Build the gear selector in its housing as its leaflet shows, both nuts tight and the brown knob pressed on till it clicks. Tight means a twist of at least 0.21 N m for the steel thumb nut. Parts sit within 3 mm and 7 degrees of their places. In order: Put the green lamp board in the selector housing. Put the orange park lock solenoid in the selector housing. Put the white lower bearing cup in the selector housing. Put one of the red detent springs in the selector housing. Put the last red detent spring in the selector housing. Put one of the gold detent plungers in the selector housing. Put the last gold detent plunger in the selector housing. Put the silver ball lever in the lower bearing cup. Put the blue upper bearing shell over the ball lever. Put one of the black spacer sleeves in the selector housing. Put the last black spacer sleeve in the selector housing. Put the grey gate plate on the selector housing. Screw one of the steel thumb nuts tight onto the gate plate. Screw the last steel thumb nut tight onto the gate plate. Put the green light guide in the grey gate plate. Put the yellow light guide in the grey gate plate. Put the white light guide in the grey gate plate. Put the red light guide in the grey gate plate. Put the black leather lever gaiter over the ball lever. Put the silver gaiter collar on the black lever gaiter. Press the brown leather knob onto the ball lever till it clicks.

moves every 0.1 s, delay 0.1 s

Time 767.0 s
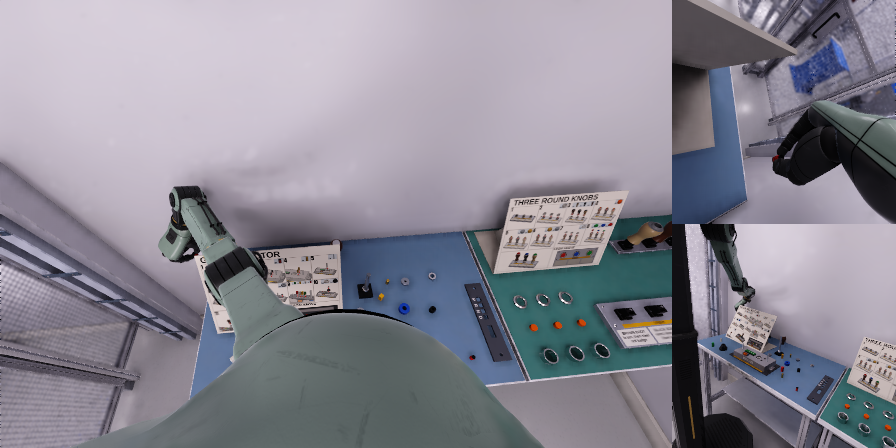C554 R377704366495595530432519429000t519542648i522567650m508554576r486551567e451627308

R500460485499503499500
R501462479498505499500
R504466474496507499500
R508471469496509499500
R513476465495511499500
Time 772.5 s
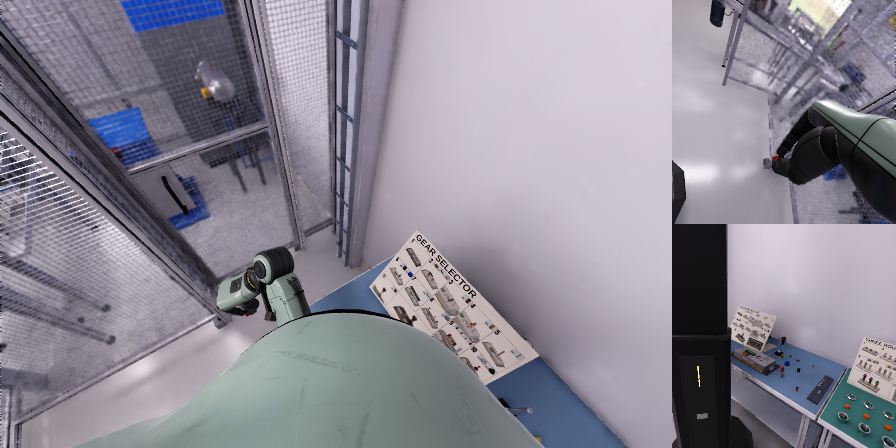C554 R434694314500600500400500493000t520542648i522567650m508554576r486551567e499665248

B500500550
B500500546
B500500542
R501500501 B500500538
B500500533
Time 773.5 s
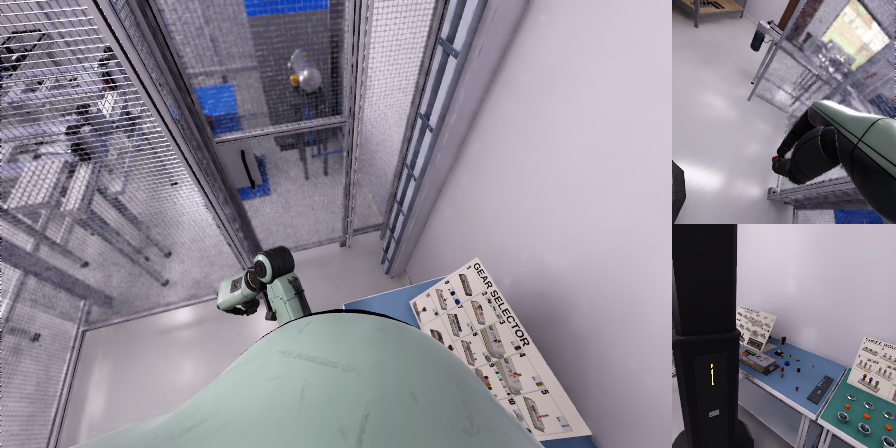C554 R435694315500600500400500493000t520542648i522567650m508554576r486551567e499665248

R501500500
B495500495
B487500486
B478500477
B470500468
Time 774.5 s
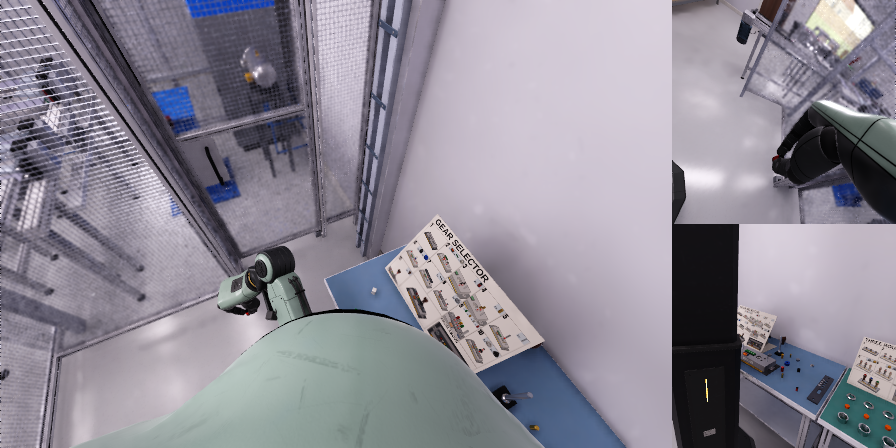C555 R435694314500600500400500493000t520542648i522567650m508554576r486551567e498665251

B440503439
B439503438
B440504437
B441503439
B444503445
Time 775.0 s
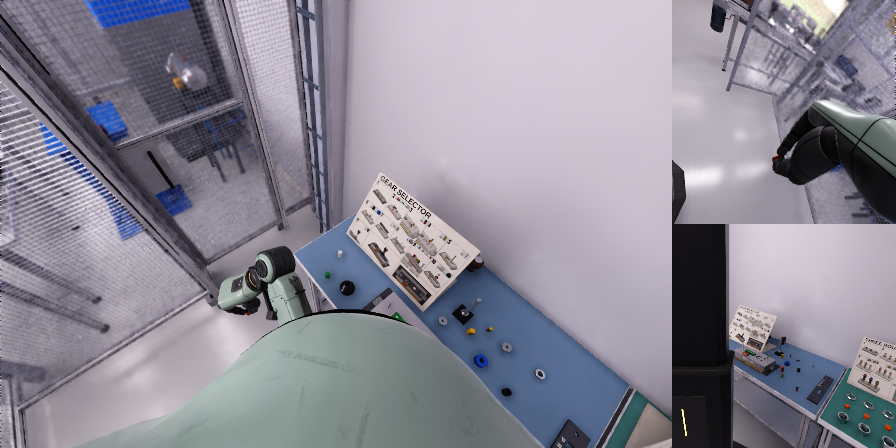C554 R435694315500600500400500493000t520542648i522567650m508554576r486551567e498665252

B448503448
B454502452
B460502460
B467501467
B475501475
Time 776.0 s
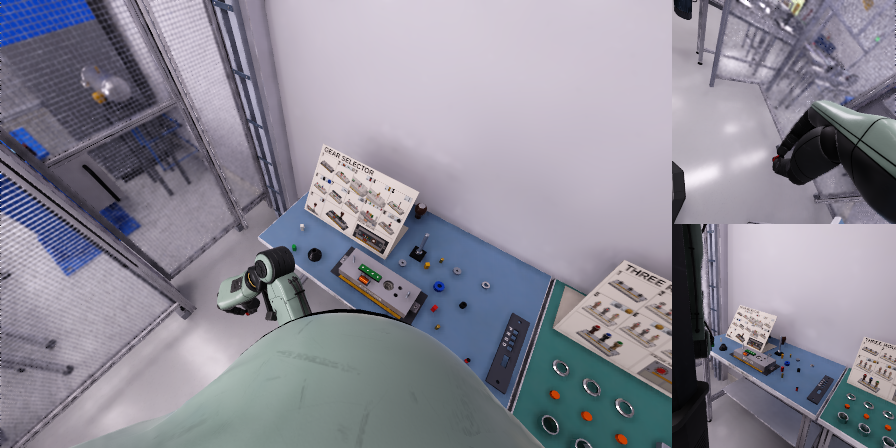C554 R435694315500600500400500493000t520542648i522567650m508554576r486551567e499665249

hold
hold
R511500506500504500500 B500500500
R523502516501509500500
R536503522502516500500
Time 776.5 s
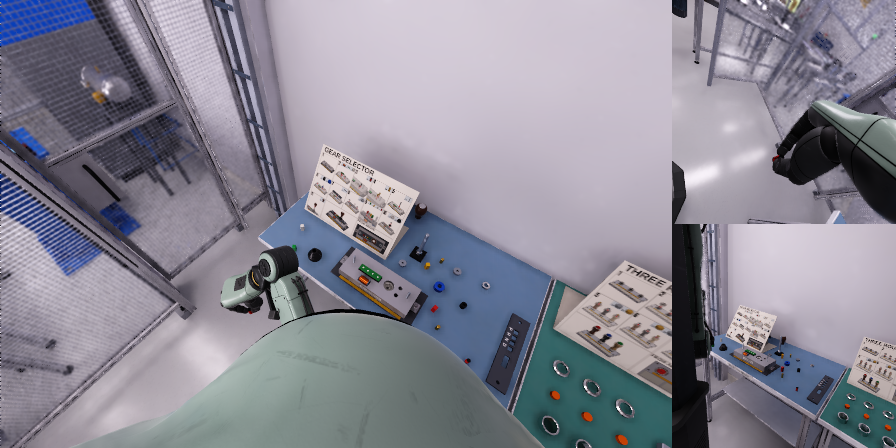C554 R438694317500600500400500497000t520542648i522567650m508554576r486551567e499665248

R546504523502521499500
R551504522502524498500
R552504522503525498500
R553505521503526497500
R554505520502526497500
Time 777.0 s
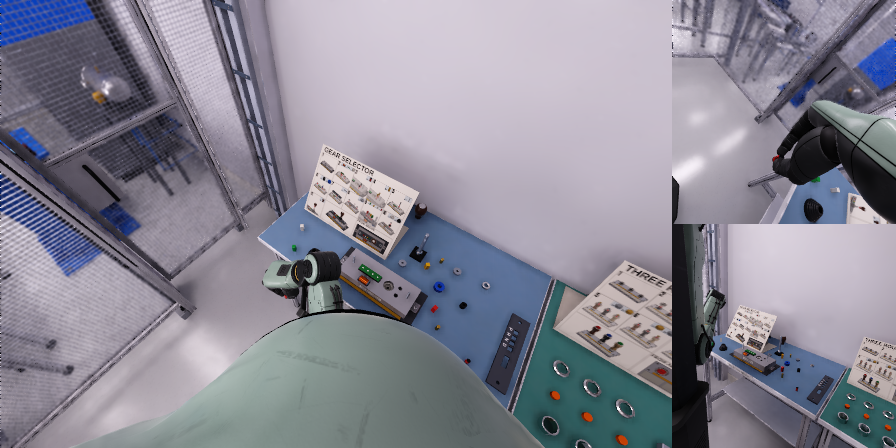C554 R464696329501600503408500539000t520542648i522567650m508554576r486551567e501665240

R555505518502526497500
R556505517502526496500
R555505516502525496500
R555506515501525496500
R556506514501526496500
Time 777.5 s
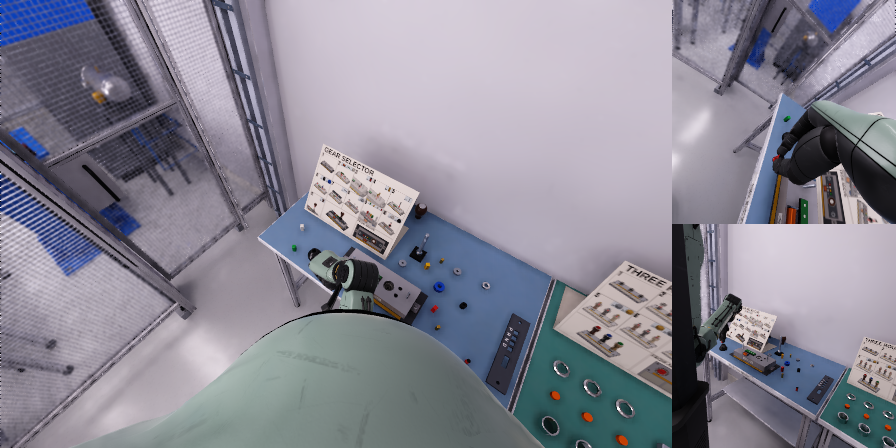C554 R495699339507600503437502577000t520542648i522567650m508554576r486551567e498665235

R557506513501526496500
R557507511501526496500
R557508510501527496500
R557509509500527496500
R556510507499527496500
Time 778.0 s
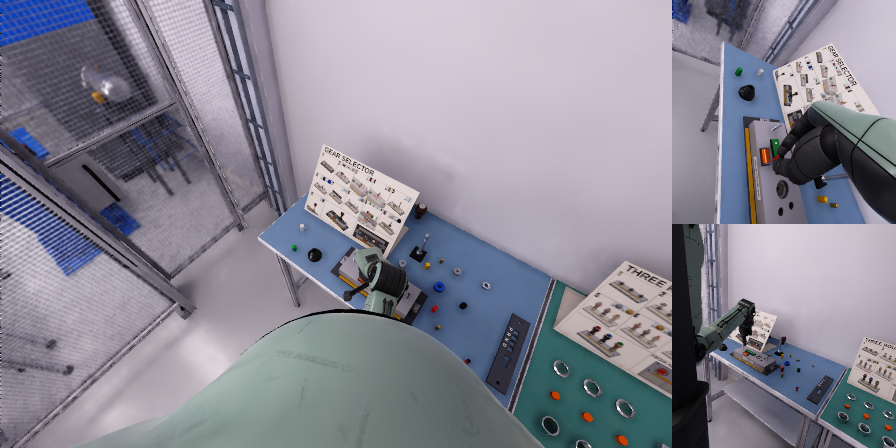C554 R523703344512599500477503597000t519542648i522567650m508554576r486551567e497665239

R556514505499527496500
R554517503500526495500
R544522499500521496500
R533526497500515497500
R519526498500508498500
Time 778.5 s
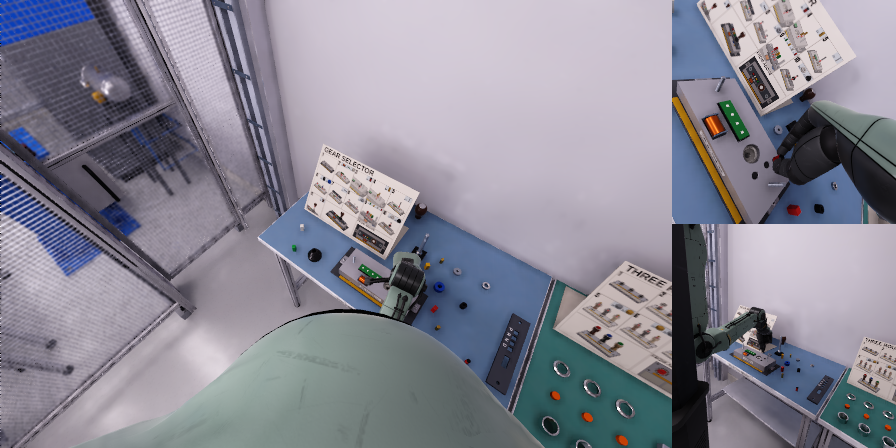C554 R554713345514599491527505596000t519542648i522567650m508554576r486551567e500665245

R507521499
R501512500
R500505500
R500502500500500499500
hold
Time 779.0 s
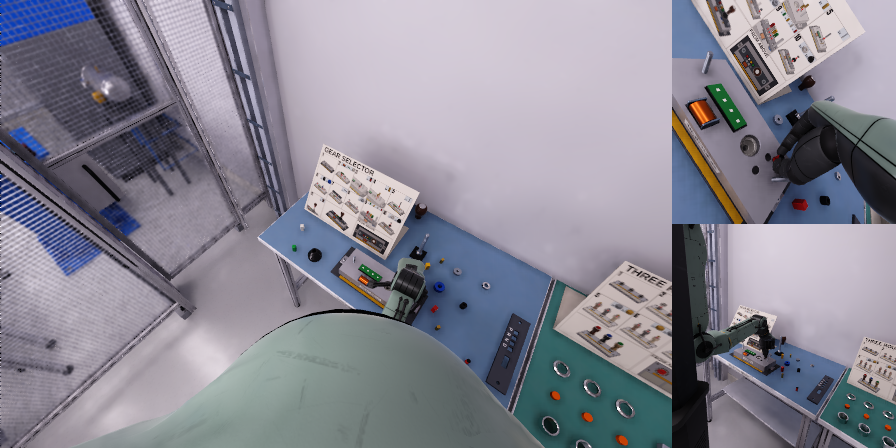C554 R557721345515598490531505595000t519542648i522567650m508554576r486551567e501665246

hold
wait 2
R499500501
R497501501
R497502502
R497502502501500501500t503511497i502487495
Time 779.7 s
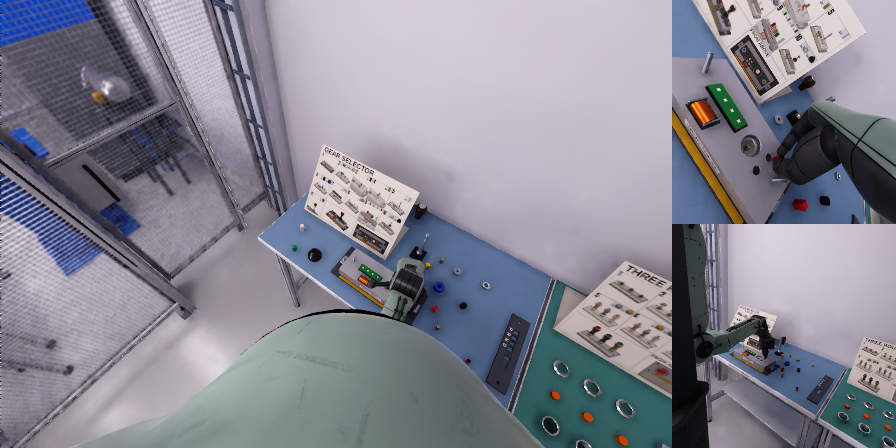C554 R557721345516598490531504595000t519542648i522567650m508554576r486551567e500665246

R497502502
R497502501
R497503501
R499504501
R500505500
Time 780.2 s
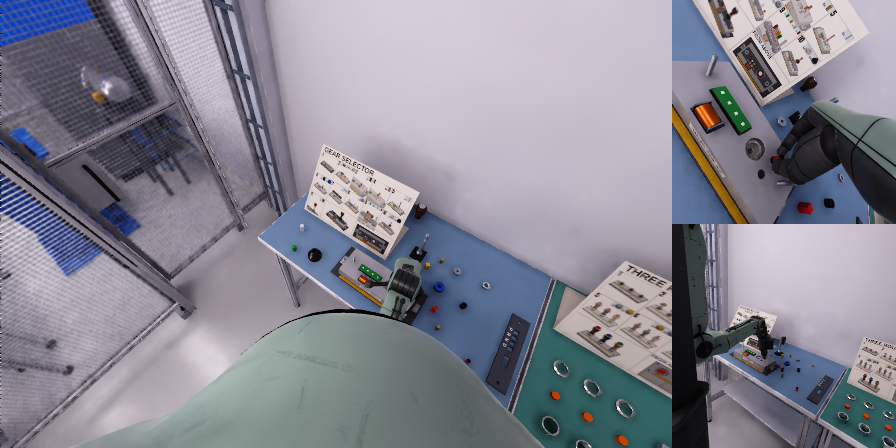C554 R555723346515599491531504595000t520542648i522567650m508554576r486551567e500665246

R500505500500500501500
R500504500
hold
hold
Rt501506498i501494498
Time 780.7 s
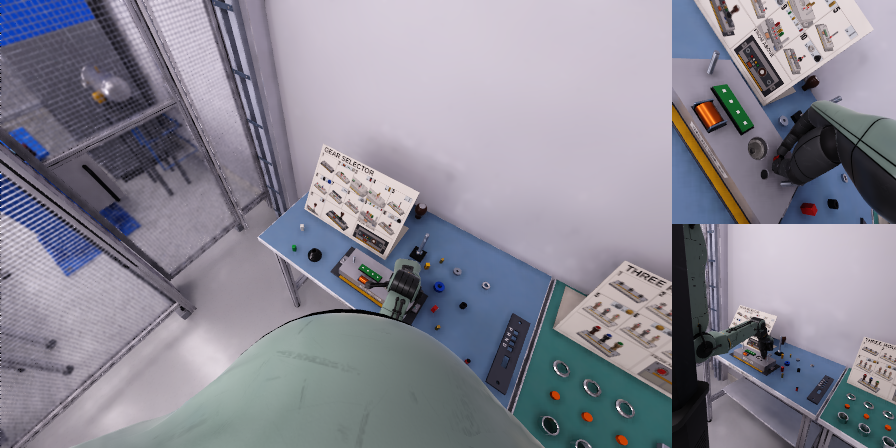C554 R555725346514599491531504595000t520541649i522567650m508554576r486551567e500665246

Rt500499500i500499500
Ri500501500
hold
Rt501500500i500502500
Ri500502500
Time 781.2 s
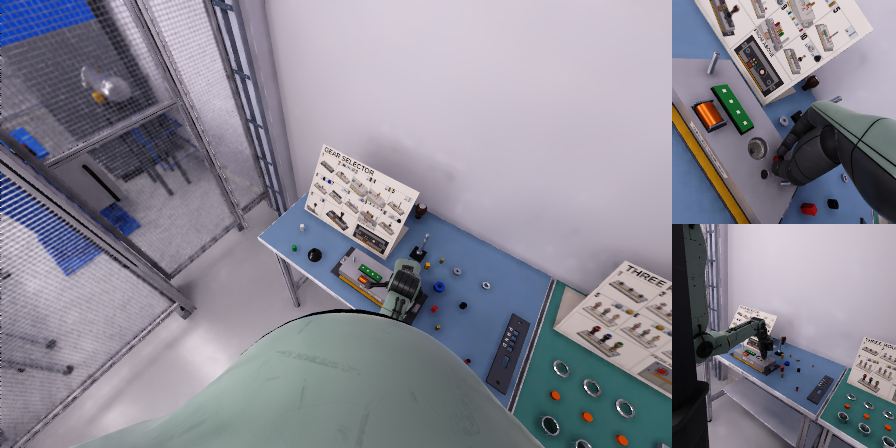C554 R555725346514599491531504595003t520539649i522567650m508554576r486551567e501665246

Rt500496500i499507500m500500501r500500501
Rt500493499i498513500m500500502r500498506
Ri498514500m500499508
R500500500t499498500i498512500m500499506r500499506
Ri499508500m499499509r500499507
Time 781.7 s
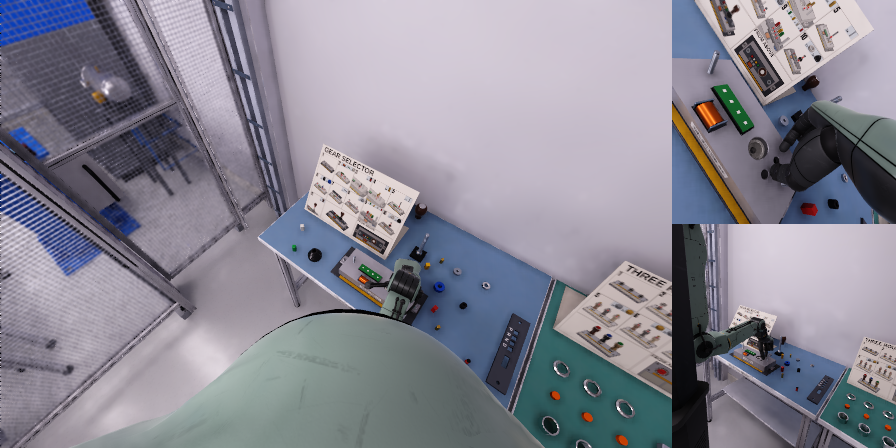C554 R555725346514599491531504595015t520532648i520579649m508553581r487549573e501665246

Ri499505501m499500506
Rt500501500i499502501m500500506r500499504
Ri500500501
Ri500498501m500500502r500500501
Ri500497500
Ri500496500
Ri500496500
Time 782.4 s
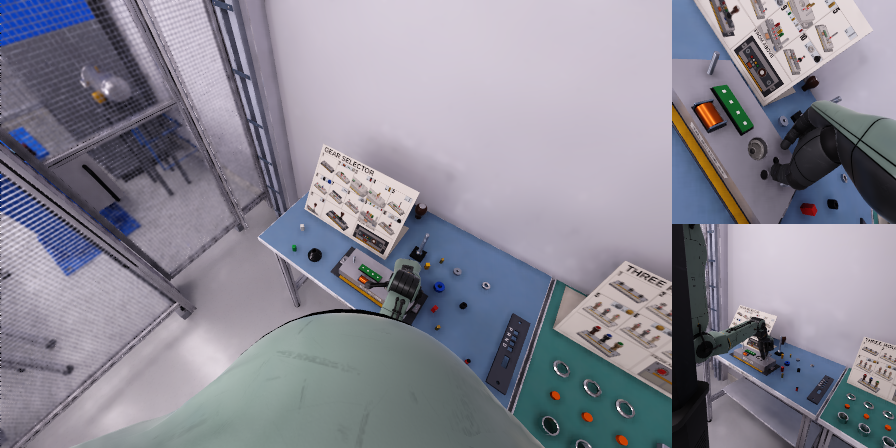C554 R555724346514599491531504595015t519534649i520583650m508552589r487548580e500665246

Ri500495500
hold
R500496499i500496499
R499488499i500497499
R499475498500499499500i500499499
R499463493501496498500i500501500
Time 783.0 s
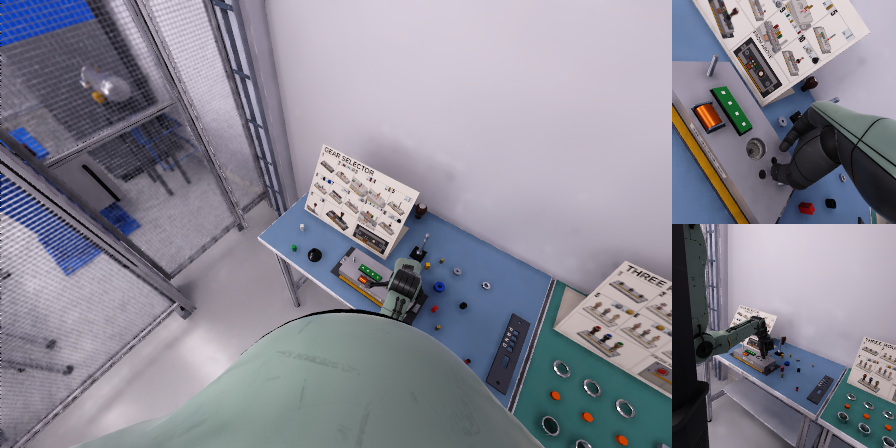C554 R555722346514599491531504595012t519534649i521577650m508552589r487548580e500665246

R506465482502493498500
R517479468503492497500
R525490461503492497500
R529496460502493497500
R530499462502494497500
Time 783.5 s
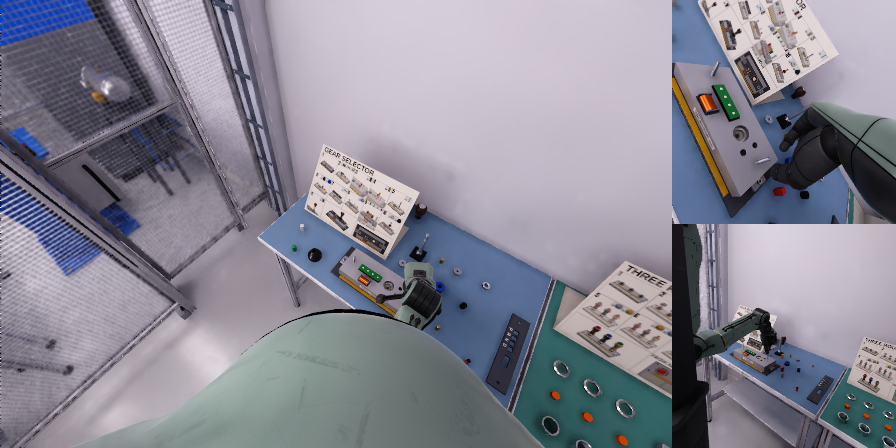C554 R561708334520598498519498598013t519534649i521578650m508552590r487548580e495665239

R530502463501494498500
R530503463501495498500
R531504463501496498500
R532506462501496498500
R534507461501495498500
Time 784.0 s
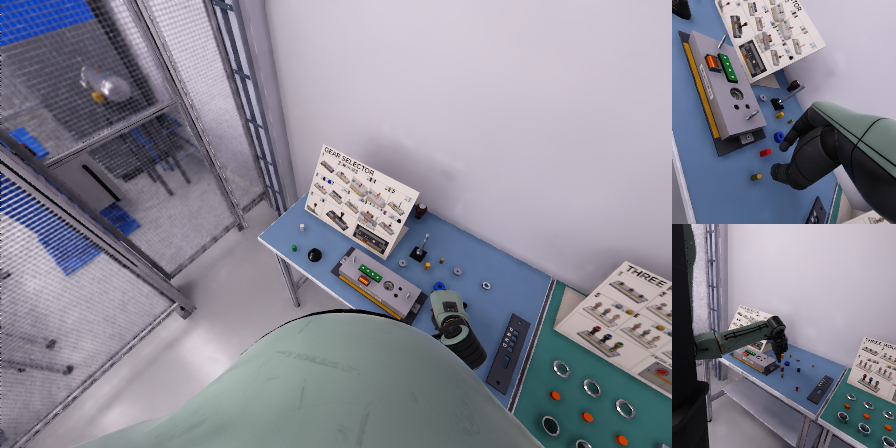C554 R578709313523597505508493599013t519534649i521578650m508552590r487548580e491665241

R536512460501495499500
R538516460500496499500
R533522465500497499500
R526528473
R516528484
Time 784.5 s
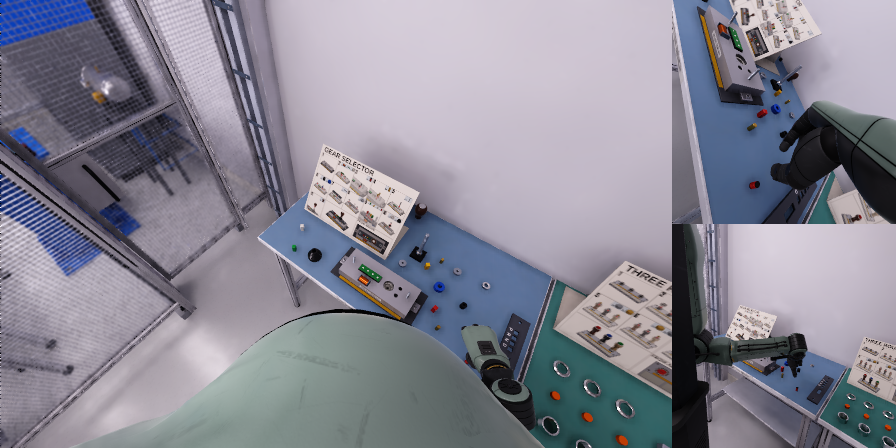C554 R597716293525596510499489599013t519534649i521578650m508552590r487548580e502665246

R506523493499500499500
R501515499
hold
R499501500
R499501500
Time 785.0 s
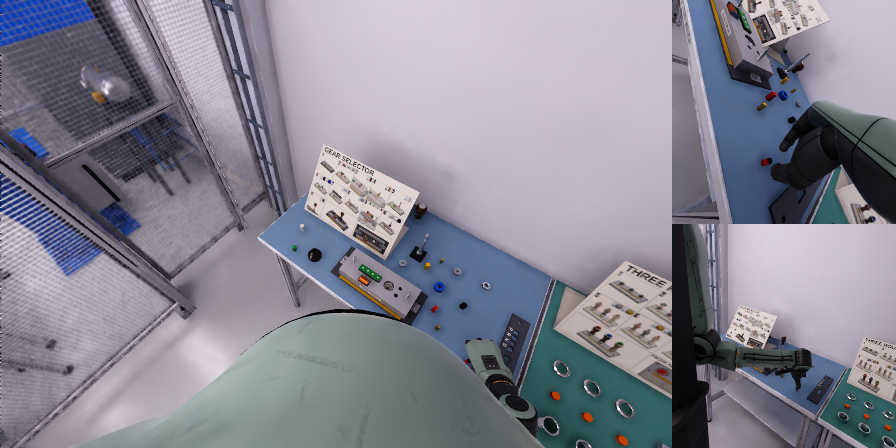C554 R601726288526596510499490599013t519534649i521578650m508552590r487548580e507665246

R500501500
hold
hold
R501506500
R502513501500500501500
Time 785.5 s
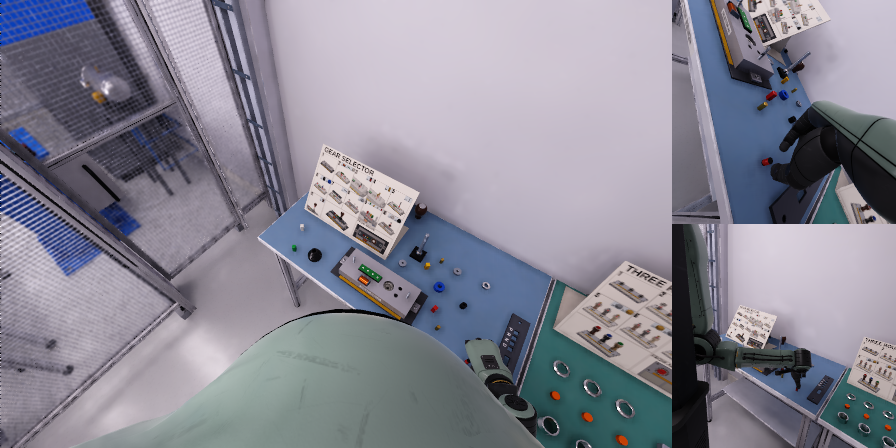C554 R601727288526596510499490599013t519534649i521578650m508552590r487548580e506665246

R502515501
R501514500
R500509500
R500503500
hold
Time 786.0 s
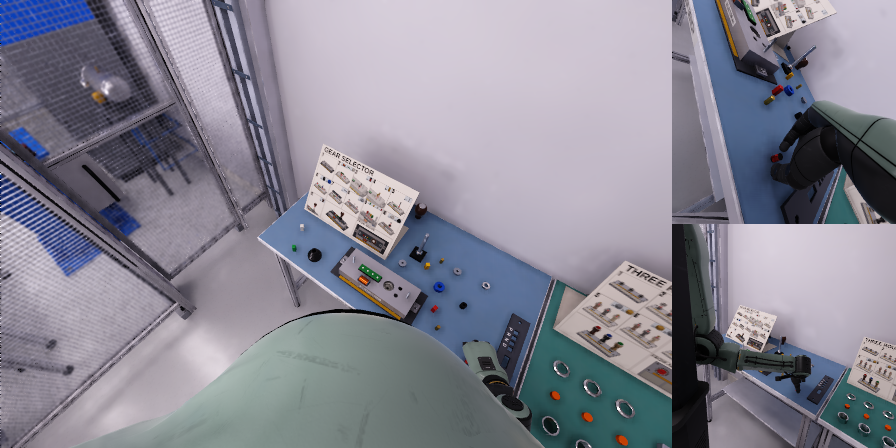C554 R602734288525596510499490599013t519534649i521578650m508552590r487548580e508665246

hold
R500501500
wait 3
Rt500503500i500497500
Rt500505500i500496500
Ri500495500
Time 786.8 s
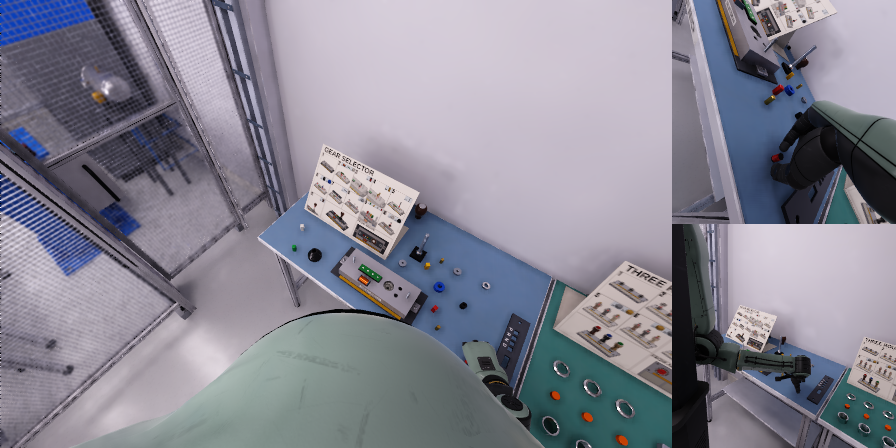C554 R602734288525596510499490599012t519534649i521578650m508552590r487548580e509665246

Rt500504500i500495500
Rt500504500i501495500
Rt500504500i501495500
Rt500504500i501495500
Rt500502500i499500500
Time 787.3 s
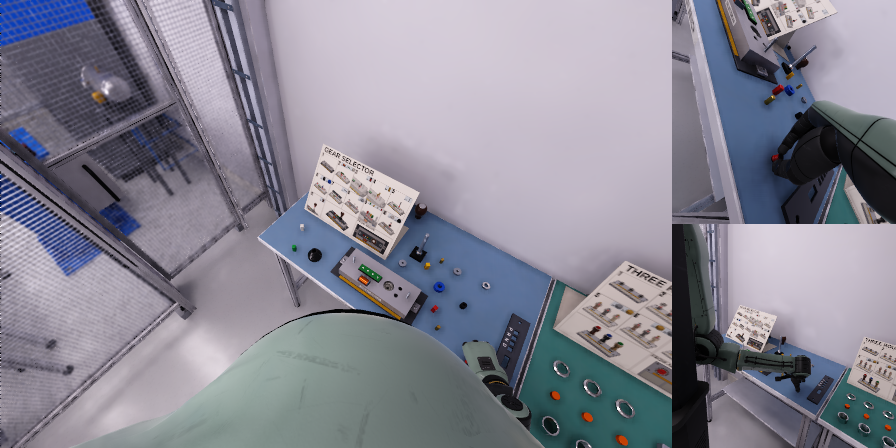C554 R602734288525596510499490599002t519541649i522570650m508552590r487548580e509665246

Rt500504498i500496498m500500499r500500499
Rt501509497i501491496m500500496r500500497
R500496500t501512496i502487495r500500496
R500489500i502488496m500500496
R494481501500498500500m500500496r500500497
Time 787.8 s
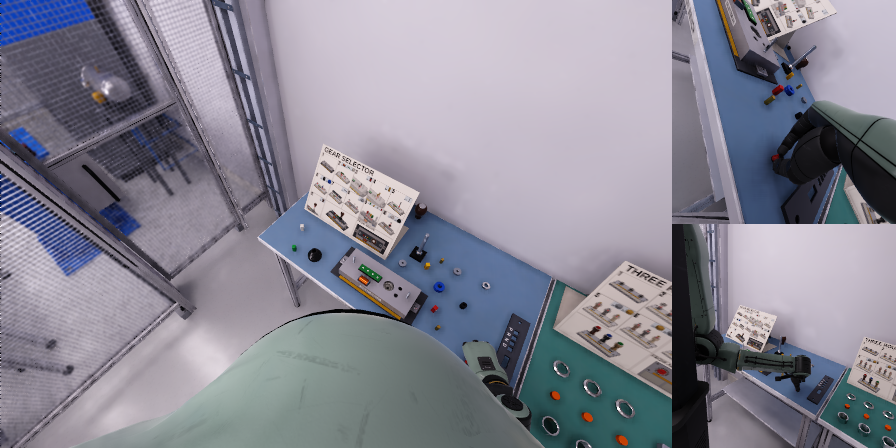C554 R602733288525596510499490599000t519542648i522568649m508552587r487548577e508665246

R484475502500496500500m500500496r500500497
R471475508500493500500m500500496r500500497
R460482516500488500500m500500496r500501497
R455489522500485500500m500500496r500501497
R455493527500484501500
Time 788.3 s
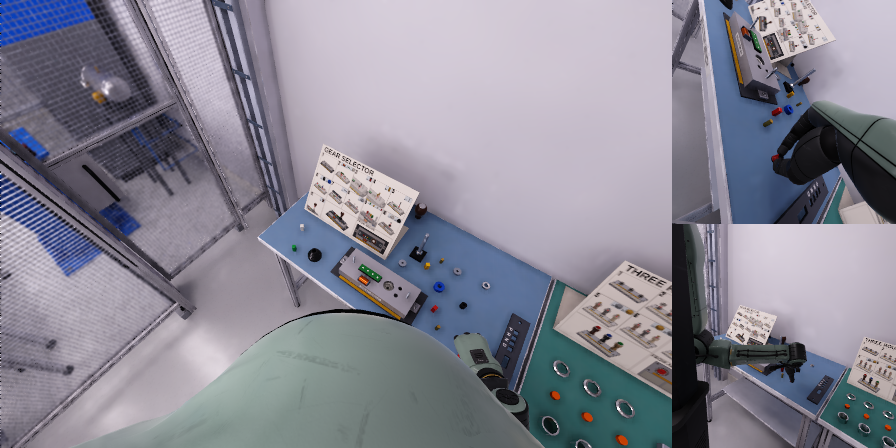C554 R593722291525596512491490599000t519542648i522568650m508553581r487549573e500665246

R457495532500483501500m500501497r500501497
R459497535500483501500
R461498537501484501500
R463499540501484501500t502512497i502490497m500500499r500502498
R466499542501483501500
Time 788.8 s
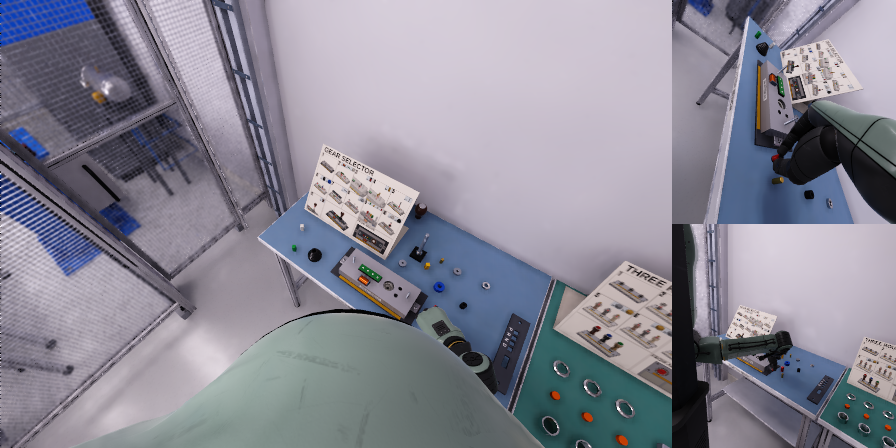C554 R569719308520596517461492592000t519542648i522568650m508554577r487550569e493665243

R470499544501483501500
R476500543501485501500
R482501540501487501500
R488504532501491501500
R494508521501495501500
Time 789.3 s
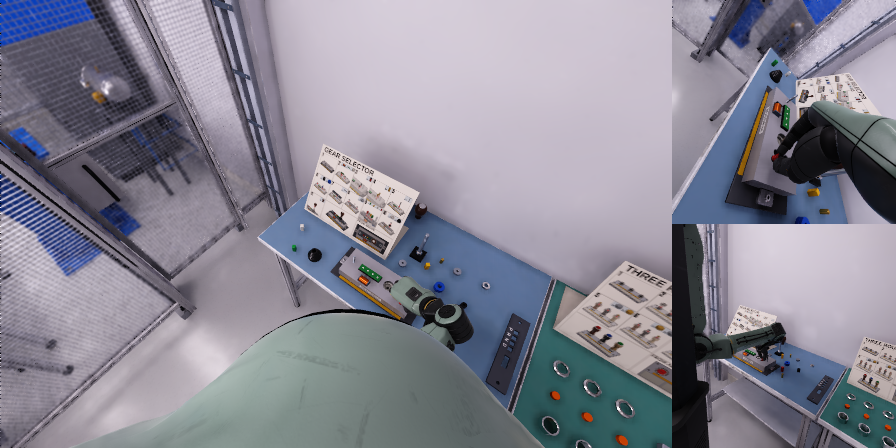C554 R552719333514597522435492575000t519543648i522569650m508554576r486552567e501665246

R498508510
R500505503501499501500
R500502501
R500501500501500500500
hold
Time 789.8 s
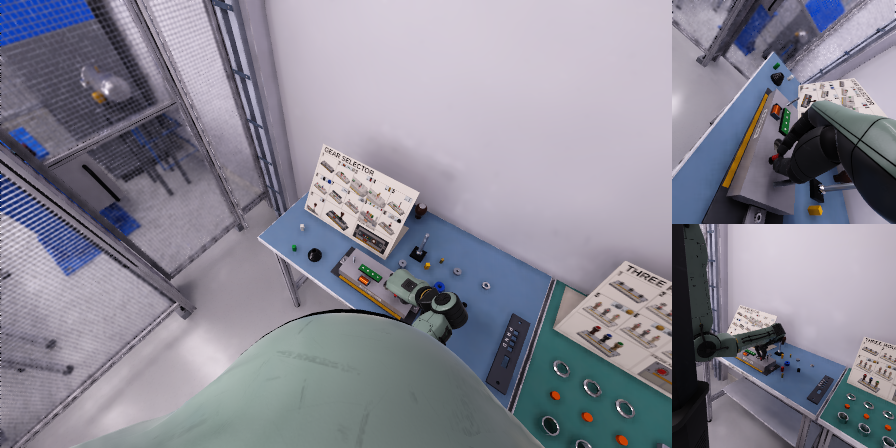C554 R550722339512597523431491572000t519543648i522569650m508554576r486552567e504665249

hold
hold
hold
R500501501
R501502501
R502503501
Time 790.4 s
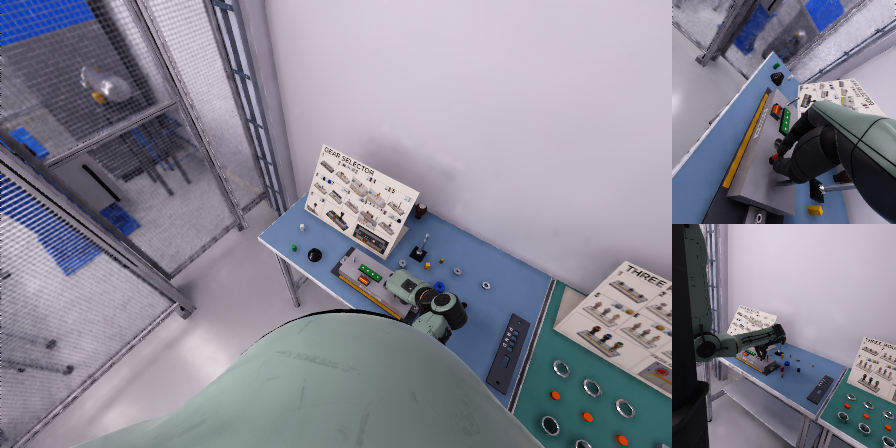C554 R550722339512596524431490572000t519543648i522569650m508554576r486552567e504665249

R501504500
R500504500
R500504500t503510497i501488496
R500503500
R500503500
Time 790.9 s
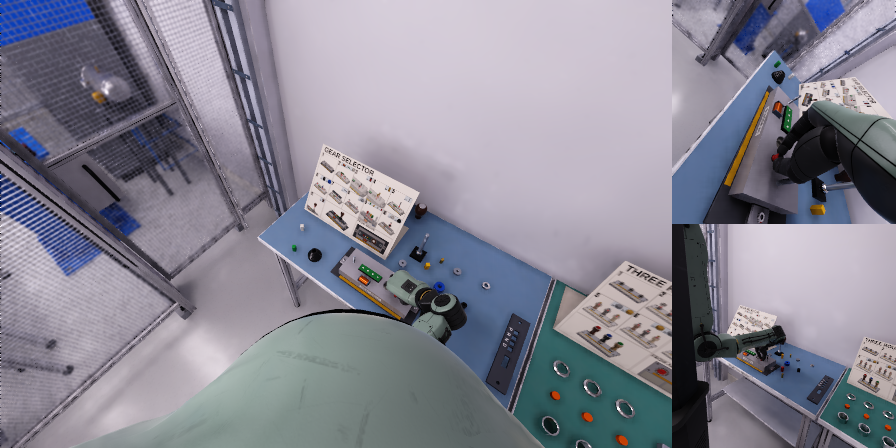C554 R551724339512596524431490572000t520543648i522569650m508554576r486552567e505665250

R499503500
hold
R500500500
hold
hold
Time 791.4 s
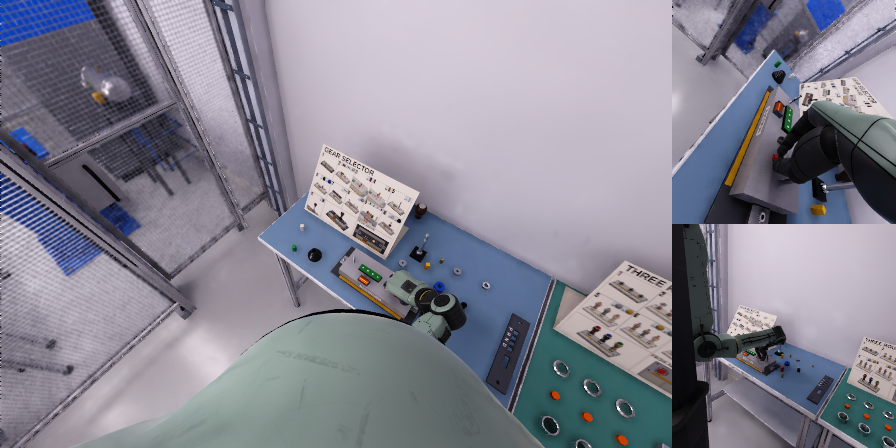C554 R551724339512596524431491572000t520543648i522569650m508554576r486552567e505665250

hold
hold
hold
Rt501509497i501490497
Rt501504499i501496499
Rt500499500i500501500
